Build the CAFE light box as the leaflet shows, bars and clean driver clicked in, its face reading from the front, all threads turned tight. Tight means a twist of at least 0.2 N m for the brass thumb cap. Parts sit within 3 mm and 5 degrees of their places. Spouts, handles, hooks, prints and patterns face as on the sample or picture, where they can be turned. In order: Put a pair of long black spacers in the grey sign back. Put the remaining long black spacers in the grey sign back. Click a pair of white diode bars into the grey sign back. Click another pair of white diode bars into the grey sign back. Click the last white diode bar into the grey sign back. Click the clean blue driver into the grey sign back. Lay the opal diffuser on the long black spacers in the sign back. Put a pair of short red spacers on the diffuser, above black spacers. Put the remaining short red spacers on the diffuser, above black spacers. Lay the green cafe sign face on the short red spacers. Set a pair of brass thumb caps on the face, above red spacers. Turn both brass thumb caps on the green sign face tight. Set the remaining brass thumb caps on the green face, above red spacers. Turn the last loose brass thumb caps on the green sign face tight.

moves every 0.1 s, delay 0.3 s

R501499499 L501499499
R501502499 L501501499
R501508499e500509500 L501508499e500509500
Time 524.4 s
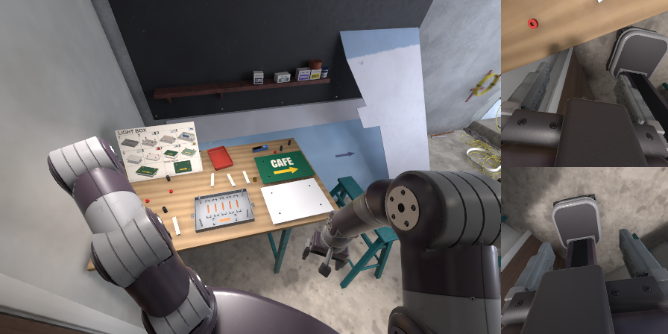C545 R558671310500600500595500468094e557551280 L405679337500600500595500468094e429563310

R500517499e500517499 L501516499e500517499
R500524498e500523500 L501523499e500523500
R501527499e500525504 L500526499e498525502
R501525499e500524503 L501525499e498524501
R501522499e500522501 L501522499e500522500
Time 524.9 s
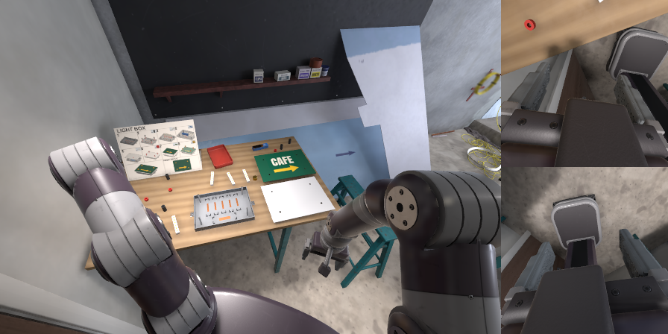C545 R558672311500600500595500468094e557551280 L405680337500600500595500468094e429563310

R501520499e500521499 L501519499e501521499
R501519498e500520497 L501517498e501520498
R501513498e500517494 L501513498e502516497
R500506499e500509495 L500506499e502509498
R500501499
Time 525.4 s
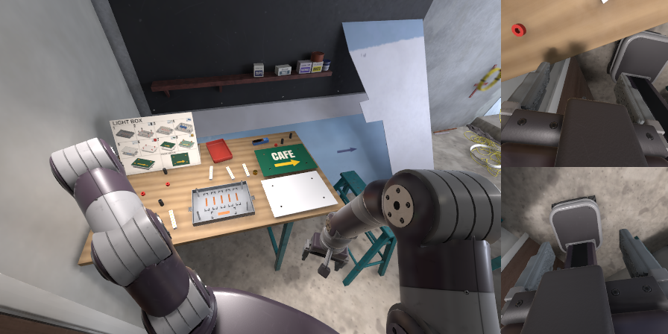C545 R558672311500600500595500468094e557552281 L405681337500600500595500468094e429563310

hold
hold
R501500499
R503500500500500500460 L503499500500500500460
R514502502500500500460 L512498504500501500460
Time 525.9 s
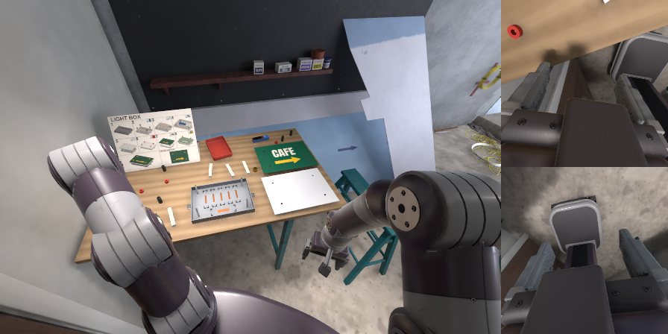C545 R558671310500600500595500468094e557551280 L405679337500600500595500468094e429563310

R527504506501501500460 L522498509500503500460
R540505509501503500478 L534497516500508500477
R549506512502505500500 L541496520501513500500
R553507513503507499500 L545496522501517500500
R554508513504508498500 L545496522500519500500
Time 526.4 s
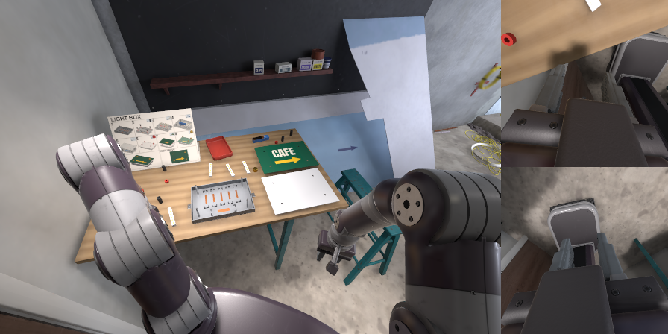C545 R568672313500600501594500466032e563553282 L413679341500600500593500463054e435562312

R553507513504510498500 L544497522500519499500
R553507513504511499500 L544497522501519499500
R553506513504511499500 L544496521501517499500
R554507514505510499500 L542496520501514499500
R554507514505510498500 L534497517500509499500
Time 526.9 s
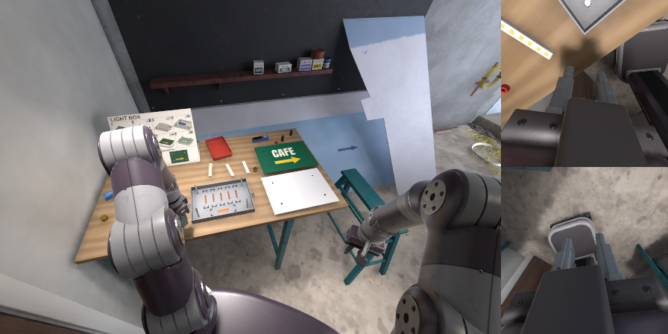C545 R595676320501600506588502452032e578559285 L436677353499600500576501435032e448561318

R553507513504511498500 L524498512
R552506513504511499500 L512498506
R552506514505511500500
R553506514505510499500 L500499499
R553507513504509499500
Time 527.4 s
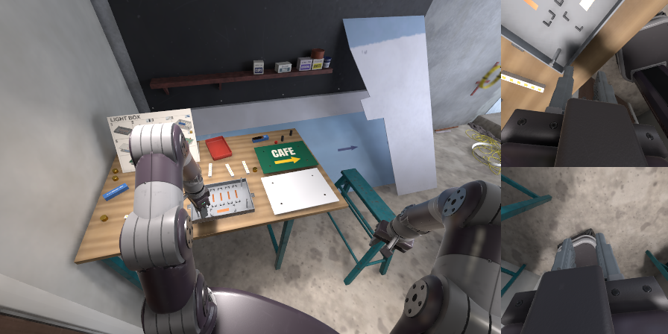C545 R622680327503599513577506437032e593568286 L451676361500600500566501425032e457561321

R553507513503507499500
R551506513503505499500
R541505510502503499500
R528503507
R515500503501501499500
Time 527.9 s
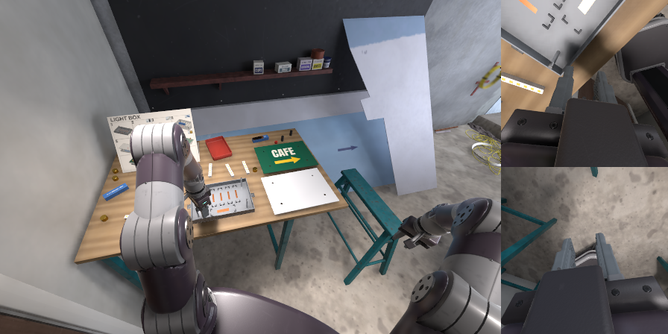C545 R649684334505598518568510427032e607583287 L451676361500600501567500425032e457561321

R505499501
hold
hold
hold
hold
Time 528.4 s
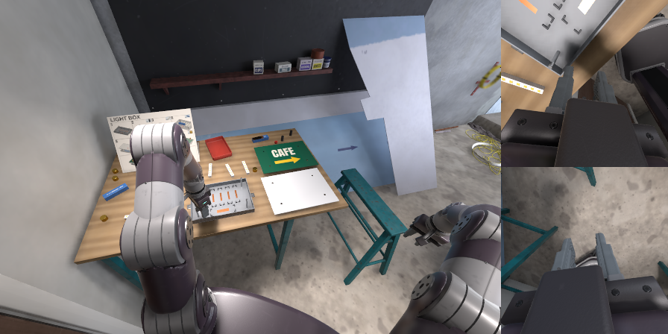C545 R657685336506598519567510426032e610589288 L451676361500600501567500425032e457561321

R500498499 L499499499
hold
R499498499
hold
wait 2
B503502502
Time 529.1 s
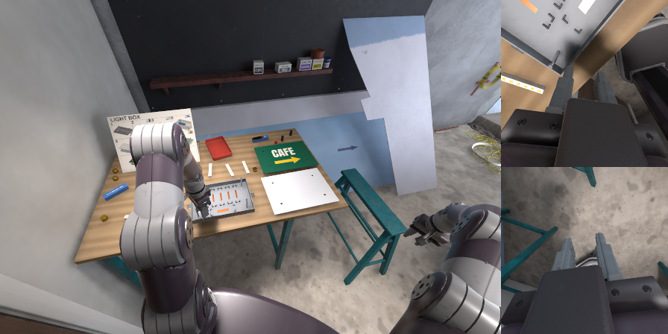C545 R657685336506598519567510426032e610589288 L451676361500600501567500425032e457561321

B511507509
L499500500 B523514518
L498502502500501500500 B534521527
B543527534
L498501503 B550532540
B553534543
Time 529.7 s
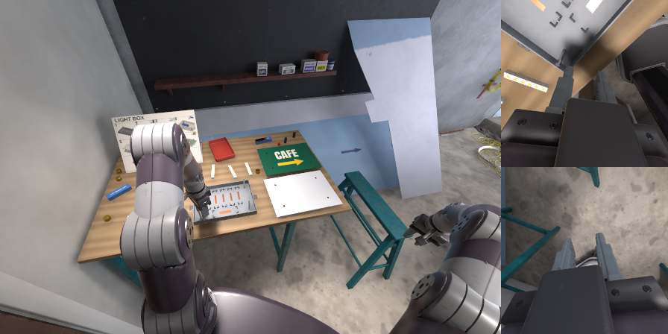C545 R657685337506598520567511426032e608589294 L451675362500600501566501425032e455561326

B554534543
B551533541
B546529537
B537524531
B528517523
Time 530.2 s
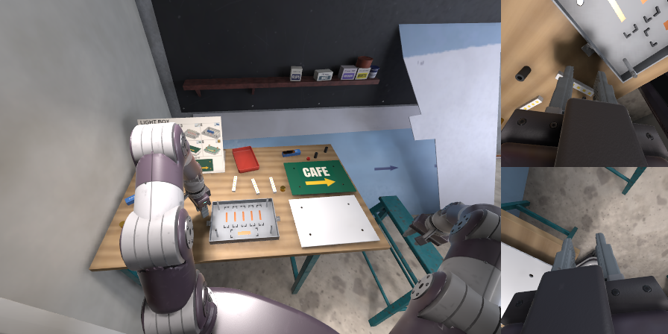C545 R657685336506598519567510426032e609589292 L451676360500600501566501425032e455561323

B516510513
B507503505
B508499505
B518497509
B530497515
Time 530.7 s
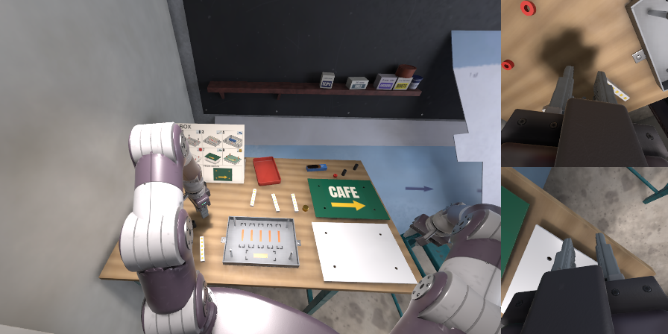C545 R657685335506598519567510426032e611588286 L451676359500600500566500425032e457561319

L501503506 B540497520
B549496524
B555496528
B560496530
B562495532
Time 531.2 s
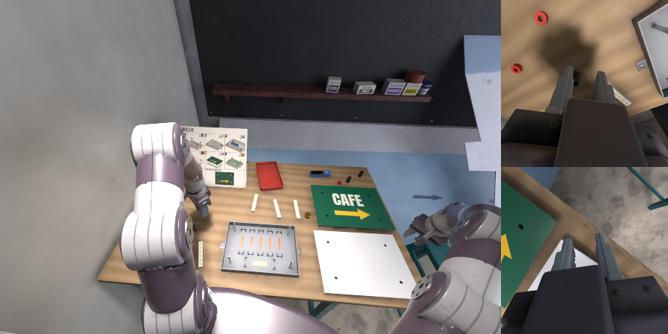C545 R657685336506598519567510426032e611589292 L451676361500600501566501425032e457561324

B564495532
B563495532
B559496530
B554496528
B548496525
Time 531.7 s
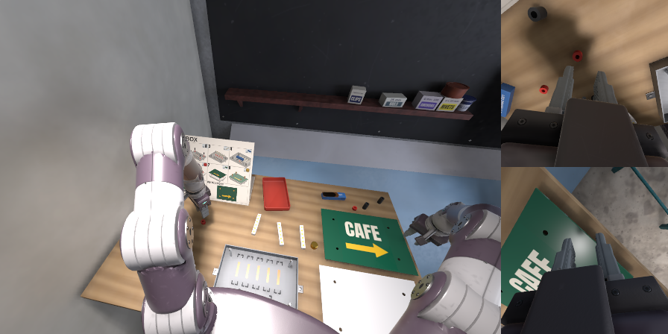C545 R657685336506598519567510426032e611589292 L451676361500600501566501425032e457561324

B540497521
B530498515
B519498510
B508499505
hold
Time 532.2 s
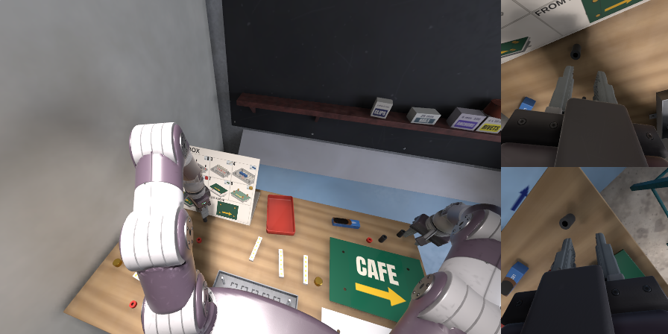C545 R657685335506598519567510426032e610588288 L451676360500600501566501425032e456561321

hold
hold
hold
hold
hold
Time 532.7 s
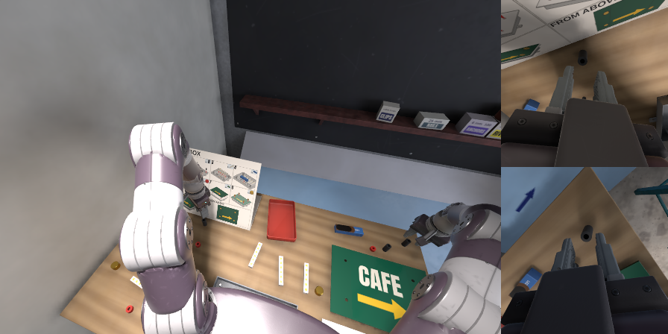C545 R657684336506598519567510426032e610589288 L451676361500600501566501425032e457561322

hold
R498498499497500495500
R498498501494500491500
R498498502495500492500
hold
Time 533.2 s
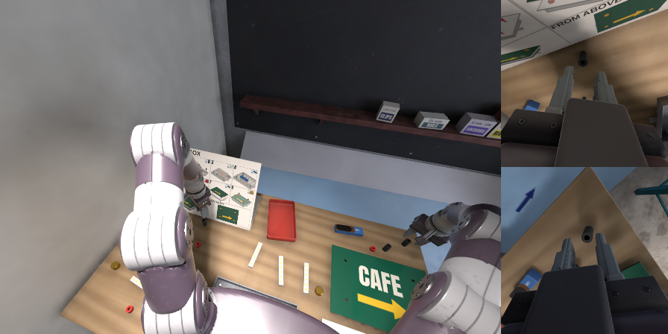C545 R657685336506598519567510426032e609588288 L451676361500600501566501425032e457561321

hold
hold
hold
R502504499 L497515499
R504510499 L495530499
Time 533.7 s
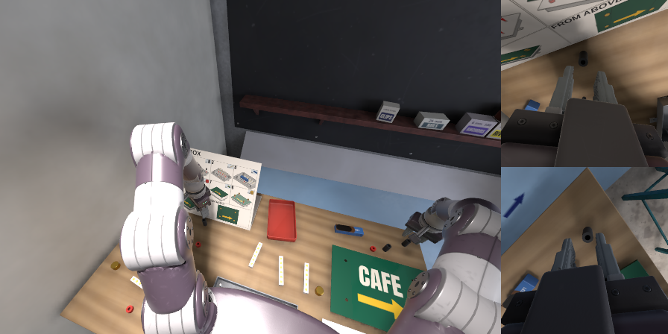C545 R656685336515598513567500426032e607587290 L451676361500600501566501425032e457561321

R503511499 L496533499
R501509499 L499526499
R500510498 L500519498
R499512498 L499515498
R500510499 L499511499
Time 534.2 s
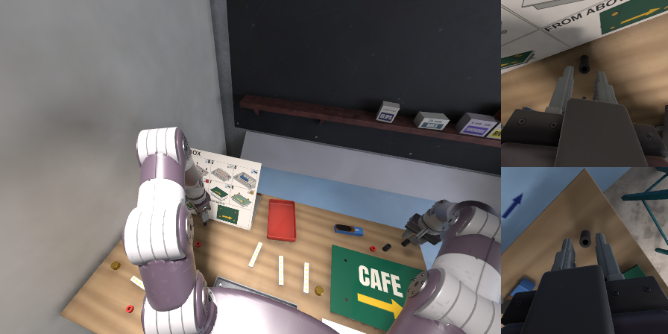C545 R658688336515598513567500426032e608591290 L450687361500600500566500425032e455569327

R500506500 L500507500
R499503499
hold
hold
L499499499
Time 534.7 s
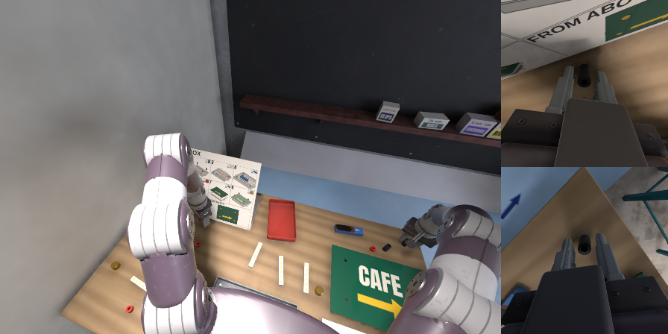C545 R658694336515598513567500426032e609594291 L450694360500600501566501425032e455573330

R500499500501500500480 L499499499500500500481
hold
R499499499500500500500
L500500499500500500494
R499497499 L500498499
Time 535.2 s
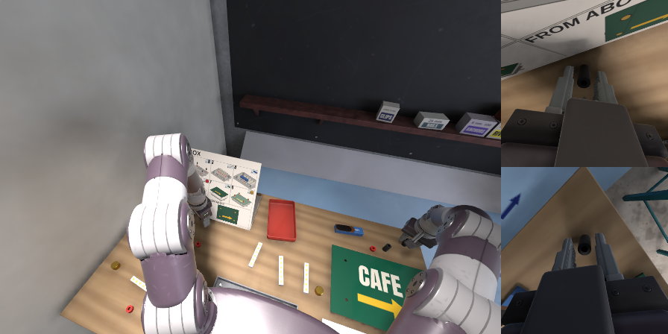C545 R658694336515598514567500426016e609594291 L450694360500600501566501425017e455573330

R500486499500500500494 L501489499
R497473498 L504479498
R481469495500499500500 L516470495500497500500
R463473492500498500500 L528466492500494500500
R451481490500496501500 L536467490500491499500
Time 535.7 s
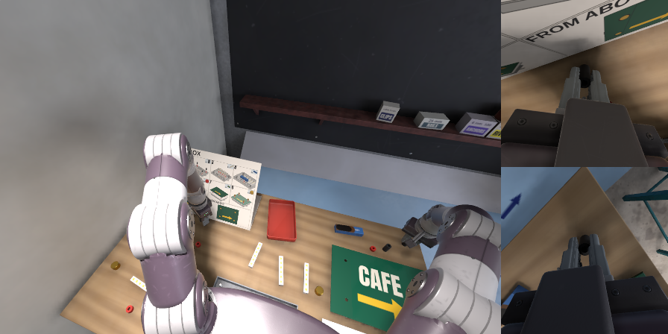C545 R658690336515598513567500426016e608590290 L450691360500600501566501425016e456570328

R445488489499495501500 L539470490500488499500
R442492489499493501500 L541471493499486499500
R442493489499491501500 L542470498499486499500
R443493489499490501500 L542470502499486499500
R443493489499489501500 L542471506500486499500
